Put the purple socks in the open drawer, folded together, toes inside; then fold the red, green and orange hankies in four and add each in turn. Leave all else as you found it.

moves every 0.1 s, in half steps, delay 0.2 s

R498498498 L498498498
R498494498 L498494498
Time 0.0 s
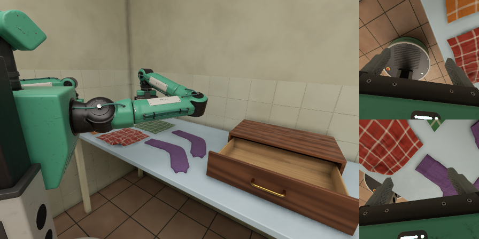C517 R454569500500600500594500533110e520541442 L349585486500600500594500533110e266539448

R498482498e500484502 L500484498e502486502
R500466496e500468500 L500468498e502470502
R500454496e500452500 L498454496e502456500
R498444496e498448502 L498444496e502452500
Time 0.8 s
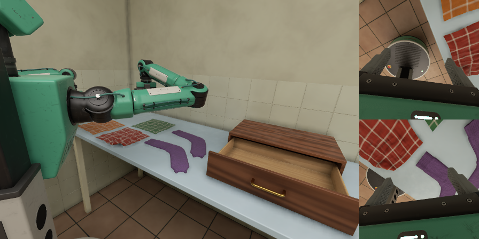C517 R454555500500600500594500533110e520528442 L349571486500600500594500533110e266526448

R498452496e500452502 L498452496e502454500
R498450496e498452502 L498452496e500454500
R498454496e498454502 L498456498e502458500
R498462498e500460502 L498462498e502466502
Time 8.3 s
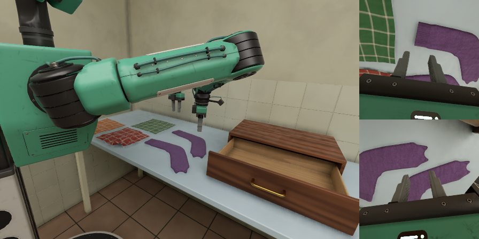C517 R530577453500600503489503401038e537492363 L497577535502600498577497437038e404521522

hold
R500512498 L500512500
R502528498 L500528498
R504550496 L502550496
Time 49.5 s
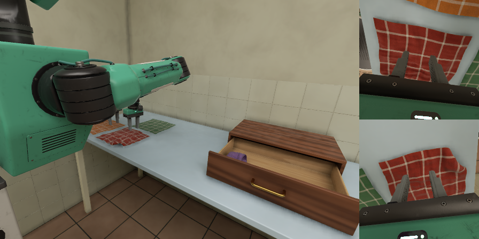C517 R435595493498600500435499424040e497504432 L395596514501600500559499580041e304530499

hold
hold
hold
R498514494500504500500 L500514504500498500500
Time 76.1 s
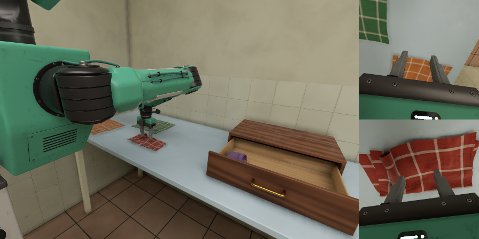C517 R455611490500600499584499445057e508515425 L405578527501600500444500417045e315518503

R500520498
hold
R502512496500500500490
R500512496
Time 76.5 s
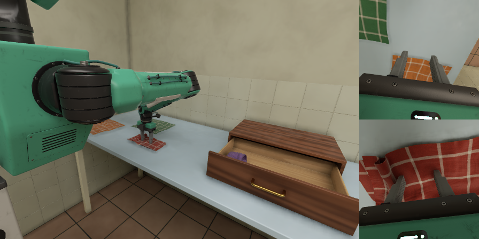C517 R455615490501600500584500445057e508518426 L404578526501600500444501417045e315518503

R500512496
hold
R500512496500500500490
hold
R500512496500500500497
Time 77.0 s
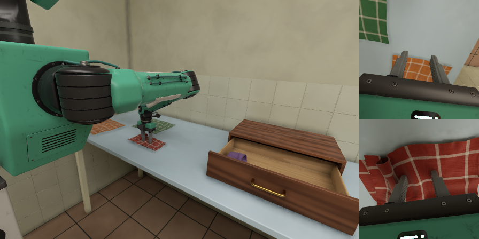C517 R455615490501600500584500445038e508518426 L405578526501600500444501417045e315518503

hold
hold
hold
R500512496500500500490
hold
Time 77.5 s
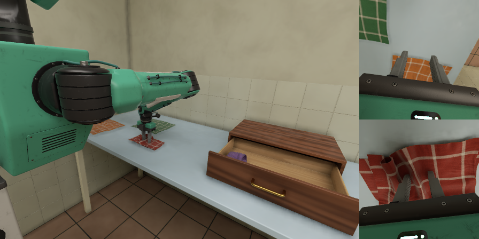C517 R455615490501600501584500445035e507518426 L405578526501600500444501417045e315518503

hold
hold
R500512496500500500490
hold
R500512496500500500497
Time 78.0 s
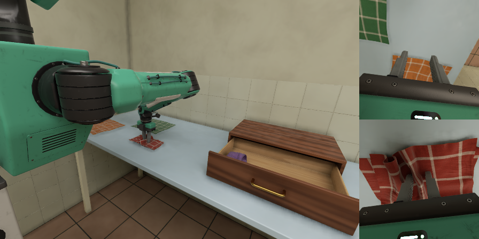C517 R455615490501600501584500445016e507518426 L405578526501600500444501417045e315518503

hold
R500512494500500500494
R500512496500500500494
R502512494498500500495
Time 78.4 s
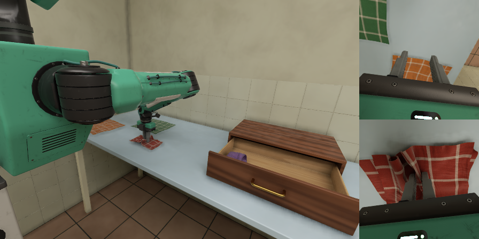C517 R454615491501600501584500445004e507518426 L404578526501600500444501417045e315518503

hold
hold
hold
hold
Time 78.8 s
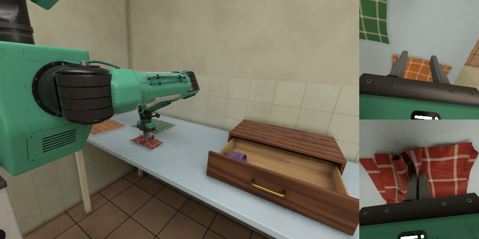C517 R454615491501600500584500445002e507518426 L404578526501600500444501417045e315518503

R502510494
R502500494e498496502
R502484494
R500468496
R500456496
R500464496
R500480496
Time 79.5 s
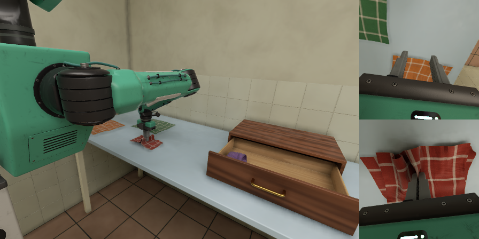C517 R455611490501600500584499445002e508514426 L405578527501600500444500417045e315518503

hold
hold
hold
hold
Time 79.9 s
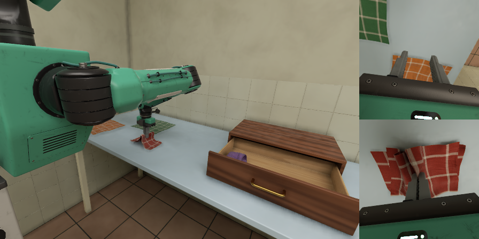C517 R455607490501600500584499445002e508512425 L405578527501600500444500417045e315518503

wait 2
R502480498
R504458496
R506430496502502500500
R508410494
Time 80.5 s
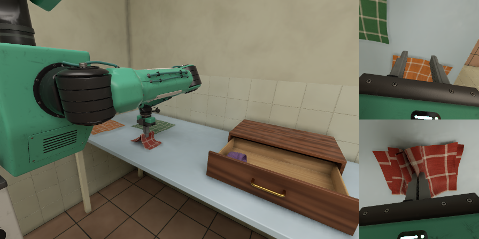C517 R455604490501600500584499445002e509510425 L405578527501600500444500417045e315518503

R512394492500504500500e515444481
R518392489498506500500e515440477
R545404480498514500500e532444459
R573422467500522502500
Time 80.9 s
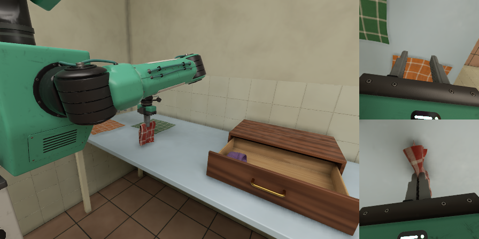C517 R457583489501600501582500443002e512498420 L405578527501600500444501417045e315518503

R598442458500528502500
R610462452500532500500
R616470451498534500500e559484420
R618472451498536500500e553486420
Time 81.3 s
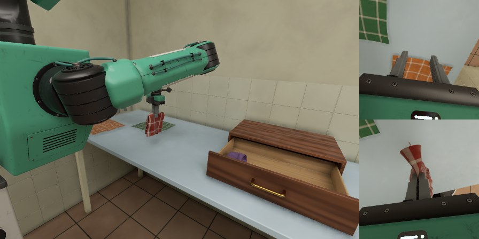C517 R476570481500600501570500429002e524491405 L405578527501600500444500417045e315518503

R616470451500536500500e549490418
R616472451500536500500e545496418
R616472451500536500500e539500422
R616472451500534500500e533500425
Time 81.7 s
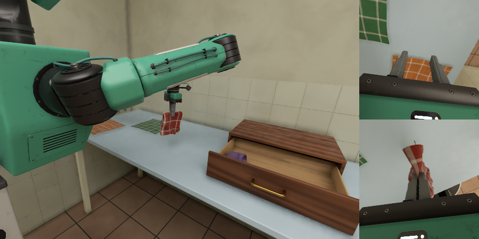C517 R500565471499600500550501413002e535488387 L405578527501600500444500417045e315518503

R616472451500534498500e527498427
R616474451498536498500
R616476451498536500500
R618480451500536500500
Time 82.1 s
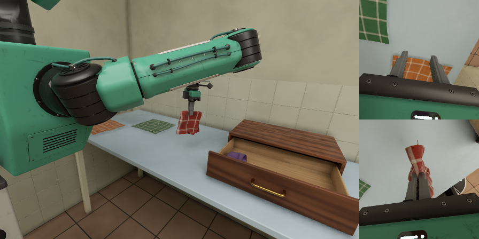C517 R527559460500600500523500403002e542488370 L405578526501600500444500417045e315518503

R618486451500536500500e514510449
R618490451500536498500e510508456
R618494453500536498500e507508464
R618498451500536498500
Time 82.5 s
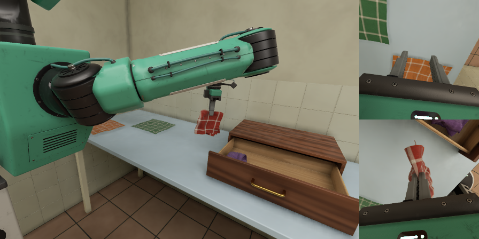C517 R549556451499600500500500400002e545490358 L405578526500600500444500417045e315518503

R616498451500536500500
R618500451500536500500
R618498453500536500500
R616498451500536498500e502508504
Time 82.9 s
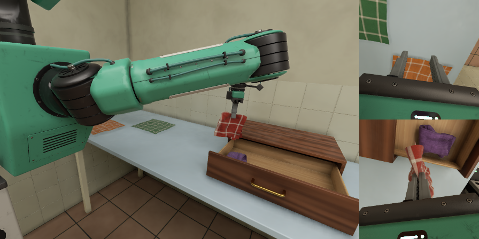C517 R574557440499600500475500403002e547494351 L405578526500600500444500417045e315518503

R616498451500536498500e499504514
R614504455500534498500
R594536462500528498500
R567574473500522498500
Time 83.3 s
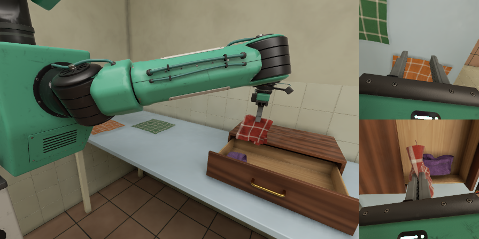C517 R602558429499600501448500414002e547496352 L405578526500600500444501417045e315518503

R533602483
R503610486500504498500
R475594469
R460570448
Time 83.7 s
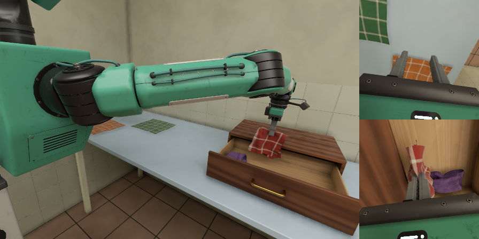C517 R608576425499600500442500418002e548505355 L405578527500600500444500417045e315518503

R455552436
R453548436
R452548438
R452550438
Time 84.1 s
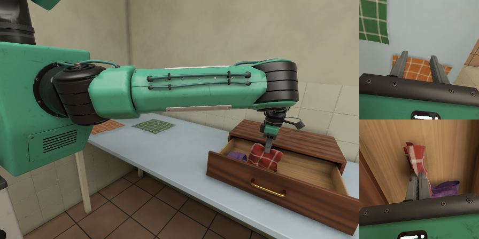C517 R599591412500600501442501418002e549509339 L405578526500600500444501417045e315518503

R454550438
R456546440
R464538451
R471526463500500502516
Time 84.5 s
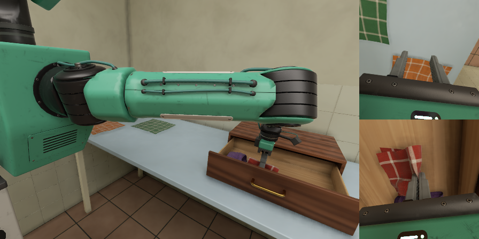C517 R591601401500600501442501418002e547513325 L405578526500600500444500417045e315518503

R483512477
R490502490500500500524
R494496494
R492492494
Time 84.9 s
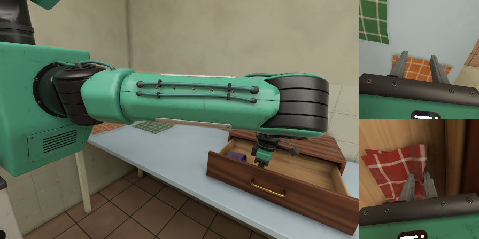C517 R587605396499600501443500418029e546514319 L405578526500600500444500417045e315518503

R492478494
R496462496500500500503
R498436502
R498414510500500500506
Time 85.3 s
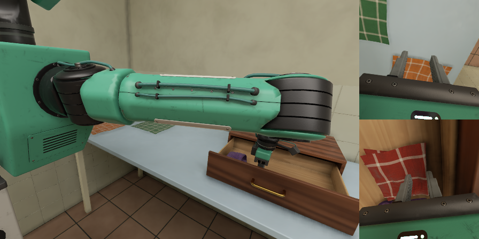C517 R586601395499600501442500418032e546514316 L405578526500600500444500417045e315518503

R497398524
R501392536498500500504
R500394542
R500406540e507468536
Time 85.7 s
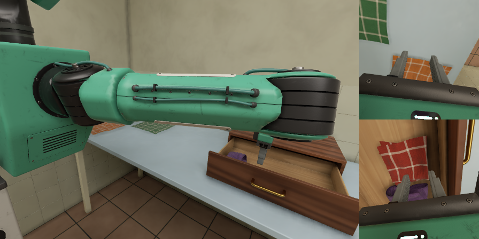C517 R586582399499600501442500418042e545511317 L405578526500600500444500417045e315518503

R499430528
R499450518
R498476508
R498490502500500500503
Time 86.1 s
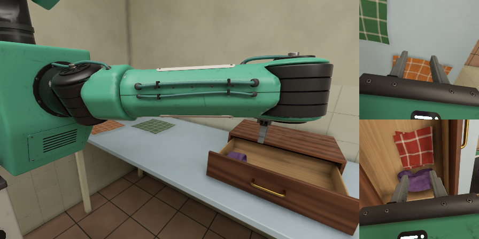C517 R587566406499600500442500418042e546506322 L405578526500600500444500417045e315518503

hold
hold
hold
hold
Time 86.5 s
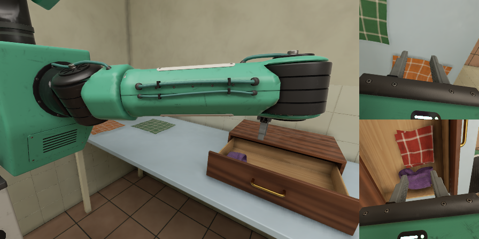C517 R587566406499600500442499418045e546506322 L405578526500600500444500417045e315518503

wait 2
R496498500
hold
R496496500
R496496500
hold
R496498502
R486498511
R471500527
R448502548500502498500
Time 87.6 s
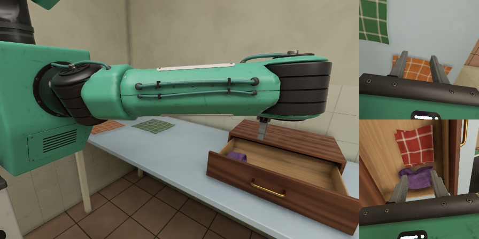C517 R586566407499600500442499418045e547506323 L405578526500600500444500417045e315518503

R429504567
R415504581500502500500e506480558
R408506586502502500500e505476572
R408506588502504500500
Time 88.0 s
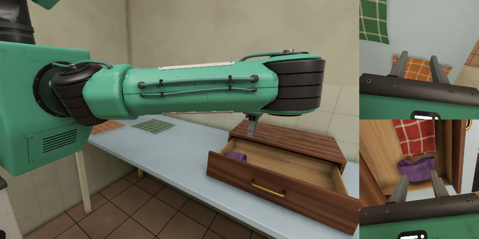C517 R573567420500600500441500419045e548504331 L405578526500600500444500417045e315518503

R408506588 L500498500
R408508588500502500500 L514504505
R408508590500502500500e492482598 L535514513500502500497
R408510590500504500500 L565526525500506500500
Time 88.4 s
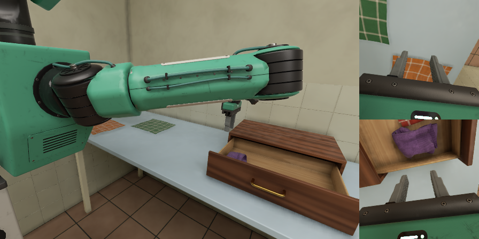C517 R557569437500600500440500420045e548500347 L405578527500600500444500417045e316518504

R410512588 L589536534500508500500
R410516586 L605542538500510500500e622520513
R410520586502502500500 L612544541502510500500e632520505
R410524586502504500500 L608542540502510500500e630524495
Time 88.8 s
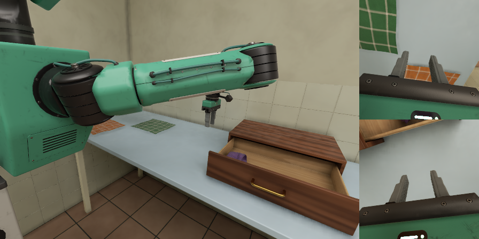C517 R536572459500600500438500421045e545498368 L423586534500600499440499420042e335522506

R413530585500504500497 L601538536502508500500e629528487
R413532585 L577528529502506498500e601522484
R413538585 L551520518502504498500e571518485
R413536585502502500500 L524506509e538508492
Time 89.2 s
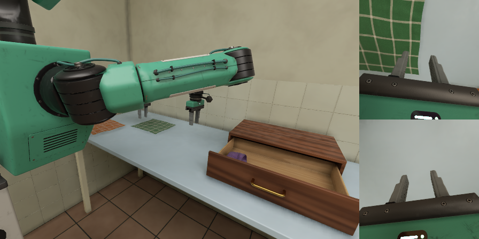C517 R520577475500600500437500423042e537499389 L442594541499600499435499424042e359526505

R413538585
R413538585502502500500
R413536585502502500500
R419534579
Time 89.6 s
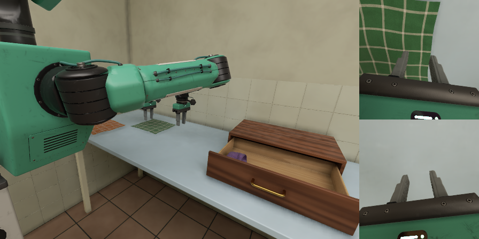C517 R503586494500600500436500423042e525506409 L447596543500600500434500424042e363527504

R427532571502502498500e419536575
R446524554502502498500e432528557
R465514535502502500500e453520536
R483506513
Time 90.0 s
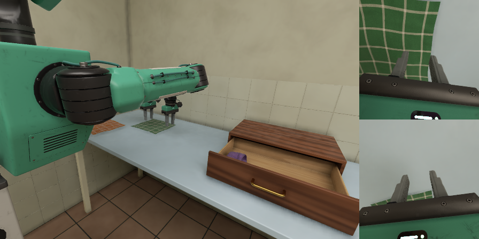C517 R486593510500600500434500424042e509512424 L447596543500600500434500424042e363527504

R496500502
R502498498
hold
hold
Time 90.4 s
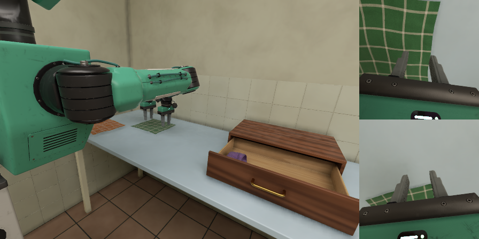C517 R483595513500600501434501425042e507513426 L447596543500600500434500424042e363527504

B507501503
B517503509
B529505515
L500506506 B538507519
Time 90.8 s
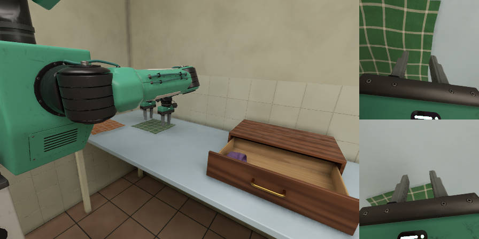C517 R482594516500600501435501424042e507513431 L446595545500600501435501424042e363527506

B543508521
B543508522
B538507520
R498492492 B529505515
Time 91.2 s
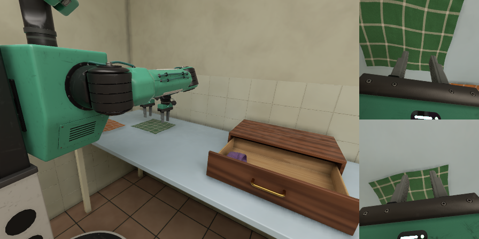C517 R478595542500600501440500420042e508513454 L440596569500600500441500420042e360527521

B517503509
hold
hold
hold
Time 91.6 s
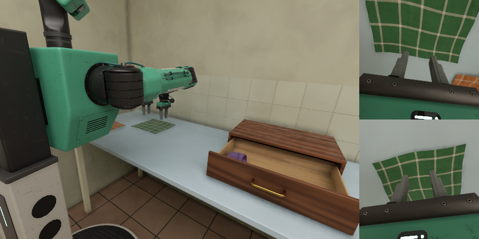C517 R476595550500600501442501419042e509512465 L437596576500600500442500418042e357526528

hold
hold
hold
hold
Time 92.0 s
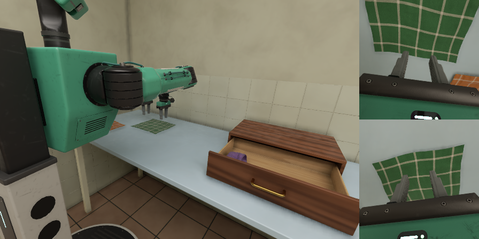C517 R476595549500600501442501419042e508513465 L437596575500600500442500418042e357527528

hold
hold
hold
R502516500500502500500 L498514500500498500500
